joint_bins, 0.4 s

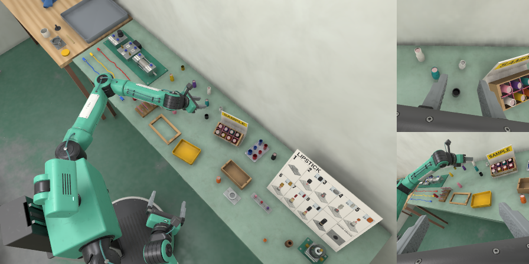R joints 62 54 -12 141 -80 76 48, 391 -154 409, 44 79 -43, 70 -60 -39, 110. L joints 85 53 -82 103 48 -68 -119, 735 307 189, 73 6 -68, 9 -100 0, 48. Torso joints 563. Base. Camera 443 -468 1490, 14 43 -89, 90 -43 -7

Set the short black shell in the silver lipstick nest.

128 128 128 128 128 128 128 255 104 123 121 118 102 149 141 110 128 128 128 128
